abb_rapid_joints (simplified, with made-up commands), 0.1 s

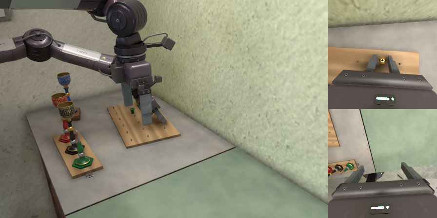R joints 147 28 -144 87 -75 49 132, 527 -264 1111, 0 0 -100, 0 -100 0, 110. L joints 93 12 -125 47 -39 6 -50, 766 149 850, 51 -6 -86, -11 -99 0, 32. Torso joints 687. Base. Camera 320 -886 1406, 37 83 -42, 90 -43 -6
T_ROB_R: MoveAbsJ [146.8,27.6,-143.7,86.9,-74.9,48.6,132.0], v10, fine, tool0;
T_ROB_R: g_MoveTo 110.0;
T_ROB_L: MoveAbsJ [93.0,12.1,-125.2,46.8,-39.2,6.3,-49.7], v10, fine, tool0;
T_ROB_L: g_MoveTo 31.8;
Set_torso [687.1];
Set_base [0.0,0.0,0.0];

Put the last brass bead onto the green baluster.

T_ROB_L: g_MoveTo 14.8;
Set_base [0.0,-0.1,0.0];
